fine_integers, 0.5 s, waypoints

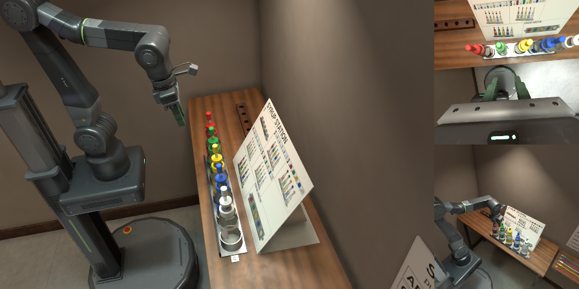R 371 -143 327, 15 0 -99, -1 -100 -1, 35. Base. Camera 425 -963 892, 4 76 -65, 98 -15 -11
37115,-14275,32743,-31272,152,-2418,3511,0,0,0

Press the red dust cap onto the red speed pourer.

done
